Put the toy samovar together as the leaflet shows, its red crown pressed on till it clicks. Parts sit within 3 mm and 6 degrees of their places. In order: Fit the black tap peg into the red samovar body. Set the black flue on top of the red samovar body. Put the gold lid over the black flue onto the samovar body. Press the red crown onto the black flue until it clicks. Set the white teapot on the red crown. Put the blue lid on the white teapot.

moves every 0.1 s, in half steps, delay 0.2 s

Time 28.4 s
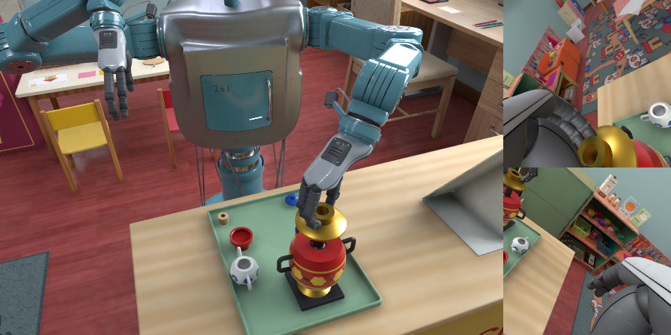C538 R430592431500600500508500400096t515488623i521606624m504606625e362575465 L523615367500600499571500570035t516479624i522430625m504430626e572577447

L500510500
L500510500
L500510500
L500510500
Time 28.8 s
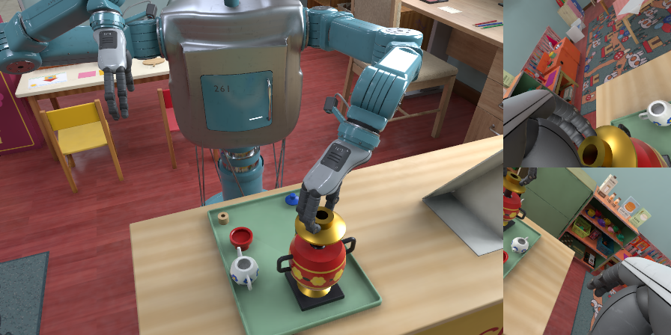C538 R430592431500600500508500400096t515488623i521606624m504606625e362575465 L523618367500600499571500570035t516479624i522430625m504430626e572579447

L500510500
L500510500
L500512500
L500512500
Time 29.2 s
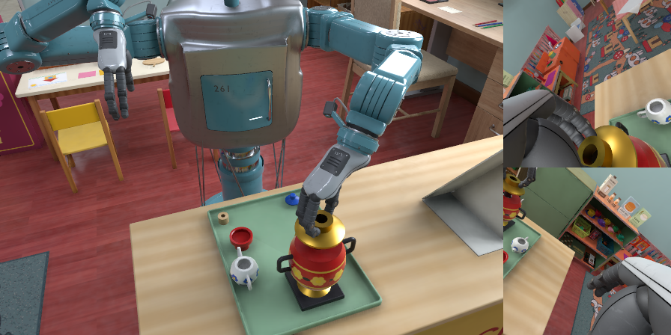C538 R430592431500600500508500400096t515488623i521606624m504606625e362575465 L523620367500600499571500570035t516479624i522430625m504430626e573580447

L500510500
L500510500
L500510500
L500510500
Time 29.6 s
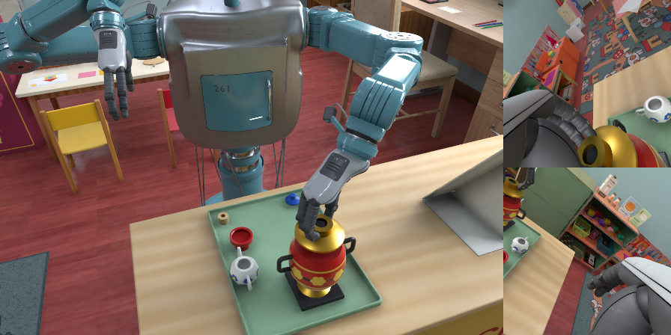C538 R430592431500600500508500400096t515488623i521606624m504606625e362575465 L523622367500600499571500570035t516479624i522430625m504430626e573581447

L498510501
L498510501
L500512500
L500512500
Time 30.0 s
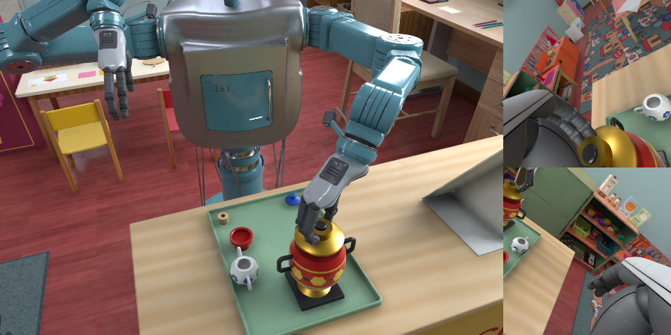C538 R430592431500600500508500400096t515488623i521606624m504606625e362575465 L523624367500600499571500570035t516479624i522430625m504430626e573582447

L500510500
L500510500
L500510500
L500510500
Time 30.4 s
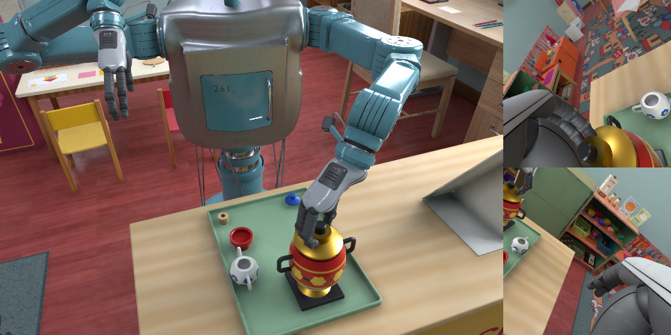C538 R430592431500600500508500400096t515488623i521606624m504606625e362575465 L523627367500600499571500570035t516479624i522430625m504430626e573584447

L500510500
hold
hold
hold
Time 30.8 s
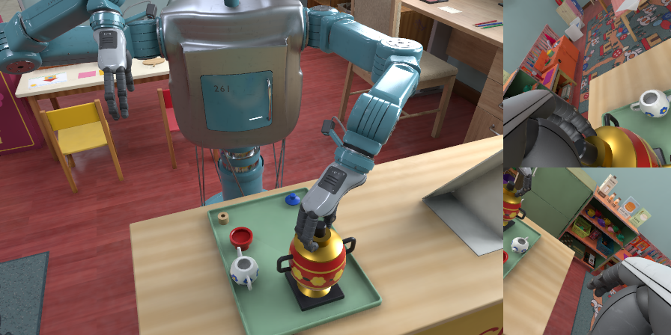C538 R430592431500600500508500400096t515488623i521606624m504606625e362575465 L523628367500600499571501570035t516480624i521430625m504430626e573585447

Lt501490498i499506499m500504499
L500502500t500499500i500500501m500501500
L500500500t500501500i500499500m500499500
L500498500t500501500i500499500m500498500
L500492500t500502500i500498499m500498500
L500482500t500502500i500497500m500497500e498484501
L500466500t500508500i500491500m500491500e495476498
L497454503t500512500i500486500m500486499e498474501
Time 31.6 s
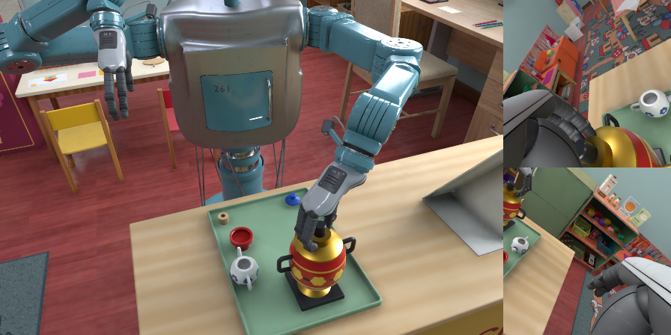C538 R430592431500600500508500400096t515488623i521606624m504606625e362575465 L523627367500600500571500570040t516482624i522428625m504427626e573583447

L476472520t500511500i500487500m500487499
L455496536
L437526549
L428546555
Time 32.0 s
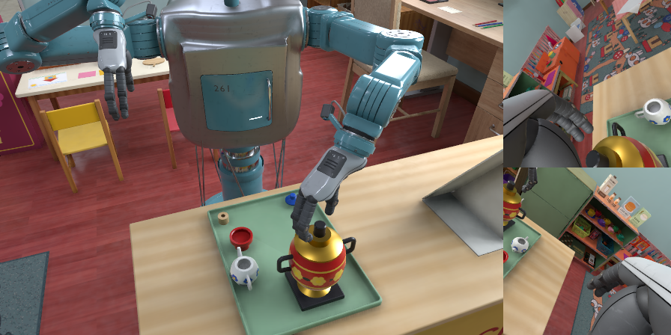C538 R430592431500600500508500400096t515488623i521606624m504606625e362575465 L519621370500600499571500570065t516493625i522414625m504413625e574579447

L425560558i499499500
L427564557e490514493
L429568557e486512493
L432568553e478516490
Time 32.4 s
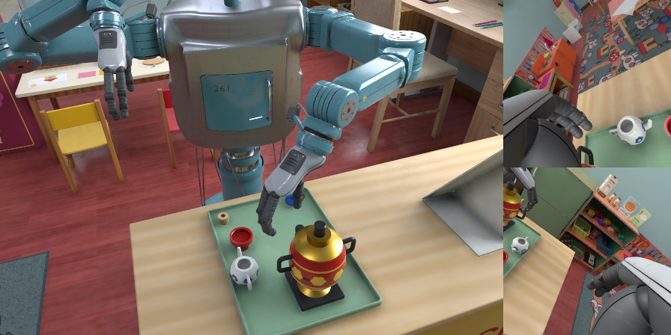C538 R430592431500600500508500400096t515488623i521606624m504606625e362575465 L504631382500600499571500570069t516495624i521412625m504411625e574582447

L439566545e475522489
L451560538
L466550527
L477540517
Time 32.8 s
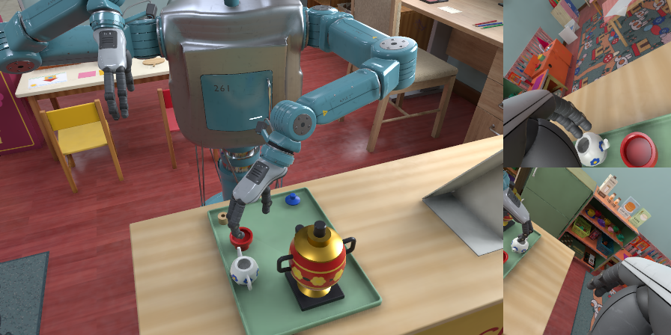C538 R430592431500600500508500400096t515488623i521606624m504606625e362575465 L491645392500600499571500570069t516495624i521412625m504411625e570586445

L487528510
L495518504
L500508500
hold
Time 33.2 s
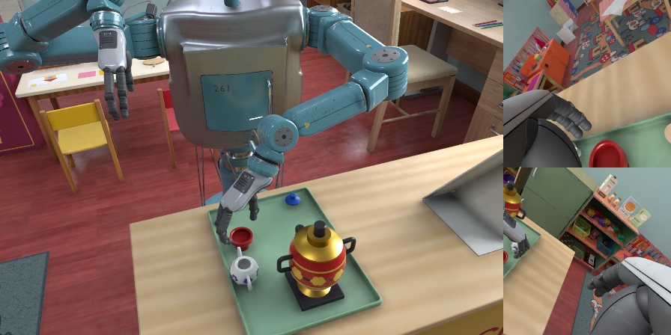C538 R430592431500600500508500400096t515488623i521606624m504606625e362575465 L486653396500600499571500570069t516495624i521412625m504411625e568590445

hold
L500508500t499497500i500503500m500503500
L502518499t499495500i500505500m500505500
L500524500
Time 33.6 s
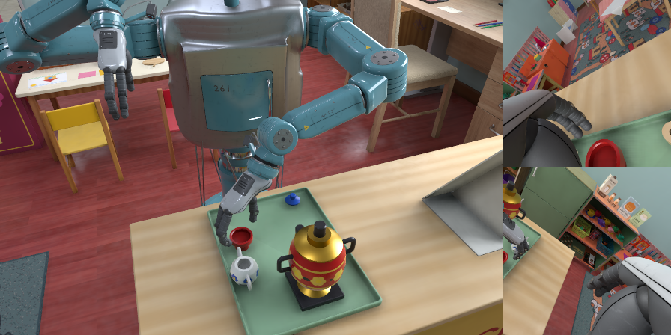C538 R430592431500600500508500400096t515488623i521606624m504606625e362575465 L486654396500600499571500570068t516495625i521412625m504412625e567591445

L500522500t500496500i500505500m500505500
L500516500t500496500i500505500m500505500
L500510500t500496500i500505500m500505500
Lt500496500i500505500m500505500
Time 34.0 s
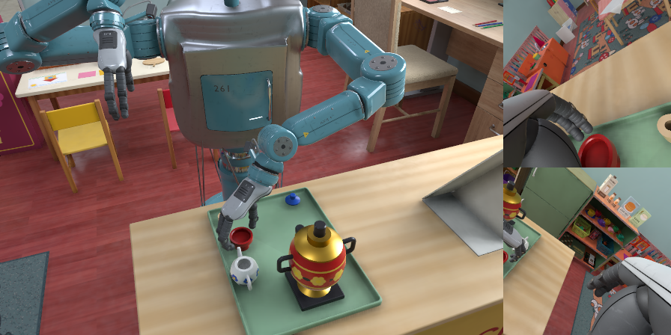C538 R430592431500600500508500400096t515488623i521606624m504606625e362575465 L486659396500600499571500570057t515490625i521419625m504418625e567593445

Lt500496500i500505500m500505500
Lt500496500i500505500m500505500
Lt500501500i500505500m500501500
Lt500496500i500502500
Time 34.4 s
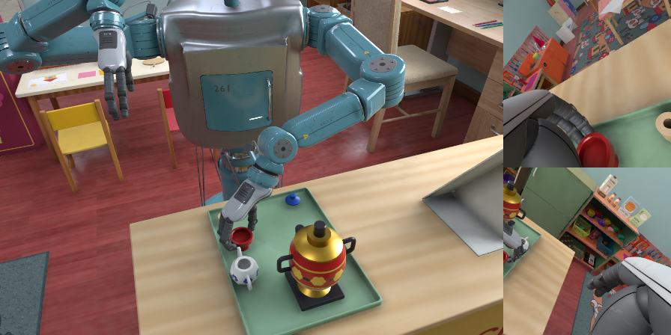C538 R430592431500600500508500400096t515488623i521606624m504606625e362575465 L486659396500600499571500570048t515487625i521425626m504424625e567594445

Lt501489498i500505499m500502499
Lt501481497i500508498m500505499
Li500510498
L500498500t501483498i500512498m501507499
L500492500
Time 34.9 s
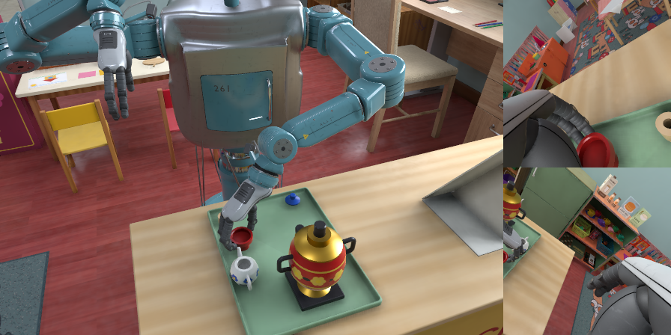C538 R430592431500600500508500400096t515488623i521606624m504606625e362575465 L486659396500600499571500570045t515484624i521425625m504424625e567594445

L502482499t501483497
L503466497t501482497
L508452494501502502500e509468500
L518438487500504500500
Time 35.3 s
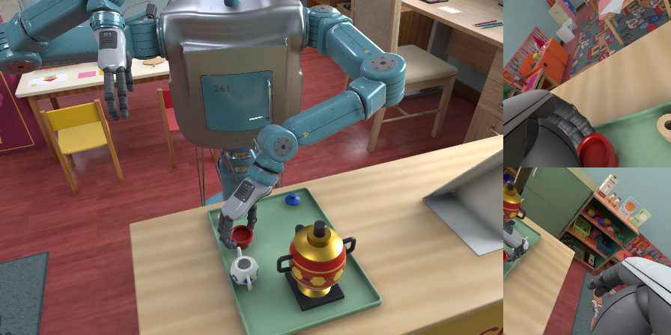C538 R430592431500600500508500400096t515488623i521606624m504606625e362575465 L487657396500600499571500570045t515485624i521425625m504424625e568592445

L528426480502506499500
L536418473500506500500
L543416465500508500500
L549418462500510500500
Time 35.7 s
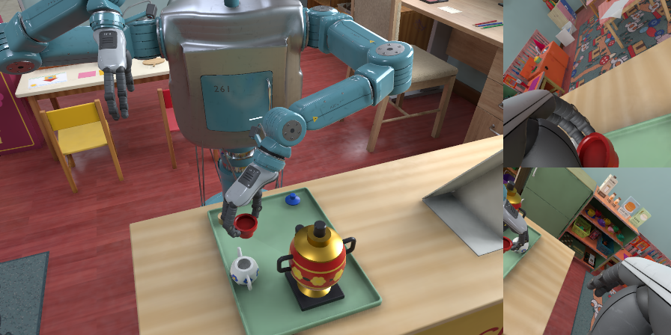C538 R430592431500600500508500400096t515488623i521606624m504606625e362575465 L491642392500600500573500568045t515484624i521425625m504424625e571584446

L552420459500508500500
L555424457500508500500
L559428456500510500500e496474500
L562434452500508500500
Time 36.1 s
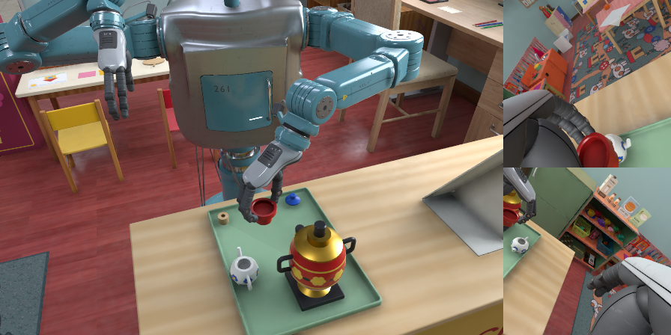C538 R430592431500600500508500400096t515488623i521606624m504606625e362575465 L503623383500600500578501563045t515484624i521425625m504424625e574579447

L563438451499508498500
L562452452499506498500
L555470457500504500500
L542496467
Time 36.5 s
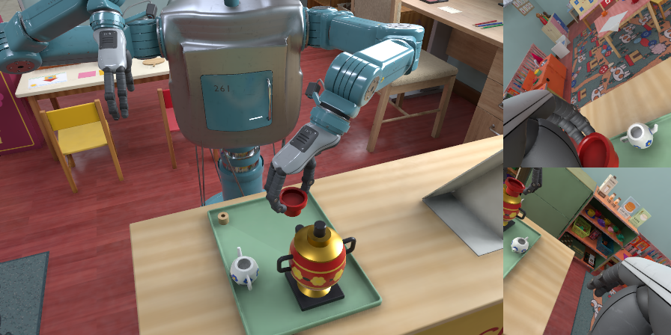C538 R430592431500600500508500400096t515488623i521606624m504606625e362575465 L515611374500600500581500558045t515484624i521425625m504424625e570575446

L528516479499502498500
L515520489t502482497m500507498
L505514496
hold
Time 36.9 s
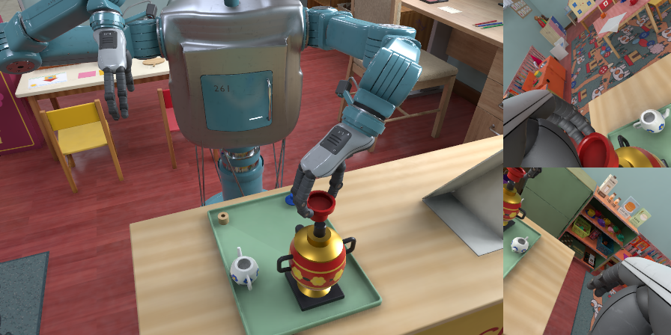C538 R430592431500600500508500400096t515488623i521606624m504606625e362575465 L523611368500600500583500556045t515484624i521425625m504424625e567576445

L500504500
hold
hold
hold
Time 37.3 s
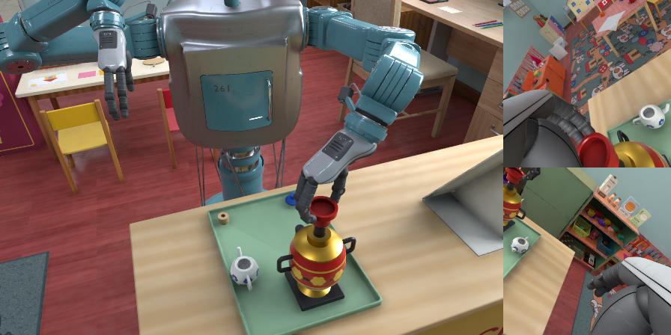C538 R430592431500600500508500400096t515488623i521606624m504606625e362575465 L523612368500600500583500556045t516485624i521425625m504424625e567577445

L499504498
L498508496
L497510497
L498510501
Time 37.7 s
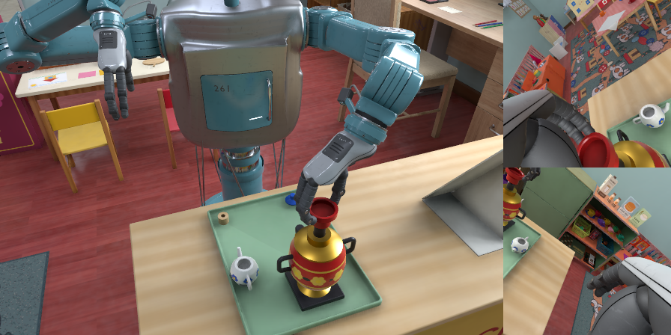C538 R430592431500600500508500400096t515488623i521606624m504606625e362575465 L523613367500600500582500557045t516485624i521425625m504424625e567577445

L500510500
L502510499
L500510500
L500510500
